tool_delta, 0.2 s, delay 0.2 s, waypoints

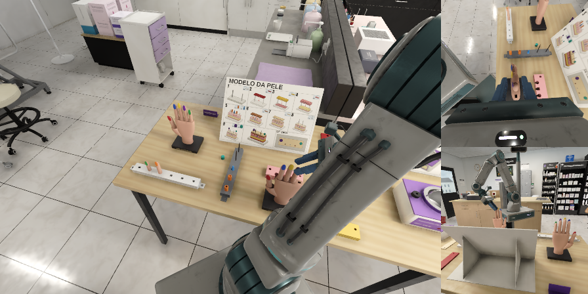R 241 523 402, -64 74 22, 28 -4 96, 30. Base. Head -25 47. Camera 763, 0 73 68, 100 0 0

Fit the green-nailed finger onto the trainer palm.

R571499548501500501500 B500500500 E500500
